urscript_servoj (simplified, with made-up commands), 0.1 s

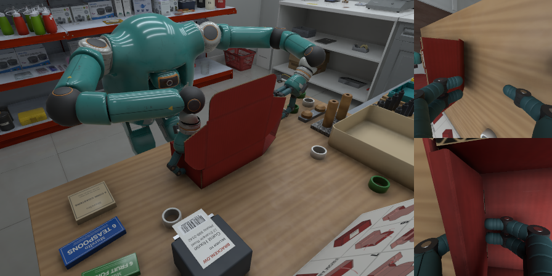R joints 103 55 -70 102 83 -96 -22, 512 -149 802, 2 -15 -99, -2 99 -15, 5, tips 0 -13 127, 12 10 128, -12 10 128. L joints 64 84 -32 99 125 -71 -65, 502 249 869, 1 -68 -73, -2 73 -68, 62, tips 0 40 139, 12 -39 139, -12 -39 139. Torso joints 366. Base. Camera 1023 -424 1335, -67 47 -58, 58 82 -2
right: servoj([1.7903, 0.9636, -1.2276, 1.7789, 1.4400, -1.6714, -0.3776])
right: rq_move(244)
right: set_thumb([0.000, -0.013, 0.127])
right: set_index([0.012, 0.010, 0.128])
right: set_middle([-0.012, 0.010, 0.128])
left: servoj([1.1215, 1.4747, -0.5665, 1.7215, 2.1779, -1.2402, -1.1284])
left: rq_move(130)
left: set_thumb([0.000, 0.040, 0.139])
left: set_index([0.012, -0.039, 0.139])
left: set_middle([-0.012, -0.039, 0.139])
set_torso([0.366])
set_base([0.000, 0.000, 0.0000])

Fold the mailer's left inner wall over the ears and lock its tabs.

right: servoj([1.7798, 0.9483, -1.2465, 1.7647, 1.4240, -1.6670, -0.3769])
right: rq_move(255)
right: set_thumb([0.000, -0.003, 0.124])
right: set_index([0.012, 0.005, 0.127])
right: set_middle([-0.012, 0.004, 0.126])
left: servoj([1.1814, 1.4100, -0.6057, 1.7709, 2.0904, -1.2120, -1.0257])
left: rq_move(131)
left: set_index([0.012, -0.039, 0.140])
set_base([0.000, 0.000, 0.0006])
